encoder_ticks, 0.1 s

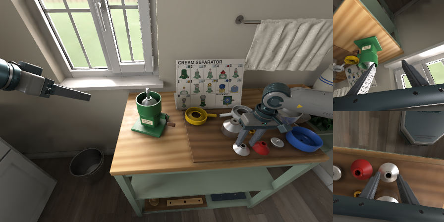R joints 96 74 -104 125 -93 82 -125, 456 -407 61, 0 1 -100, 8 100 1, 51. L joints 121 70 -102 132 84 -58 37, 568 253 306, 60 -37 -71, 52 85 0, 80. Torso joints 697. Base. Camera 137 -10 580, 74 -9 -67, -12 -99 0
3136,2895,867,3466,986,2981,626,51,3425,2839,885,3552,3000,1391,2473,80,697,0,0,2048

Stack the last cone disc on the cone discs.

3140,2890,836,3464,972,2957,630,51,3425,2840,885,3552,3000,1391,2473,80,697,0,0,2048
